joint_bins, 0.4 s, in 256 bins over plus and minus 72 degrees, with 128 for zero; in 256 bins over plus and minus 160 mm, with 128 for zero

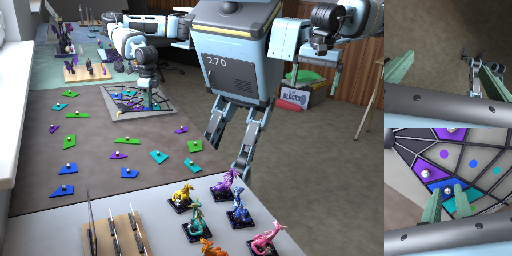R joints 125 53 -107 128 -95 78 -37, 399 -216 836, -1 0 -100, -92 -39 0, 22. L joints 34 111 11 118 116 -93 30, 368 429 1050, 0 0 -100, 0 -100 0, 110. Torso joints 370. Base. Camera 1369 626 1388, -75 -48 -46, -55 84 3

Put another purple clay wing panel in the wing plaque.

133 127 133 128 136 133 130 51 128 128 128 128 128 128 128 255 128 128 128 128
